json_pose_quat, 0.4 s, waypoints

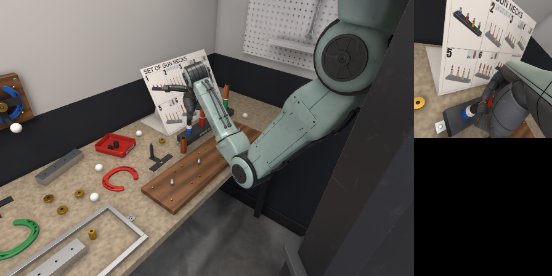R 617 234 110, 0 1 -100, 100 -9 0, 0, tips 23 43 128, 25 67 130, 8 53 86, -13 49 76. Base. Camera -289 299 644, 81 -13 -57, -12 -99 5
{"arm": {"position": [0.617, 0.234, 0.110], "rotation": [0.002, -0.737, -0.676, -0.002], "gripper": 0.000, "thumb": [0.023, 0.043, 0.128], "index": [0.025, 0.067, 0.130], "middle": [0.008, 0.053, 0.086], "ring": [-0.013, 0.049, 0.076]}, "base": [0.000, 0.000, 0.000]}

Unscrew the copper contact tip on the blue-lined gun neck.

{"arm": {"position": [0.617, 0.234, 0.111], "rotation": [0.001, -0.685, -0.728, -0.003], "thumb": [0.026, 0.067, 0.114], "index": [0.030, 0.044, 0.115], "middle": [0.008, 0.053, 0.080], "ring": [-0.013, 0.050, 0.072]}}
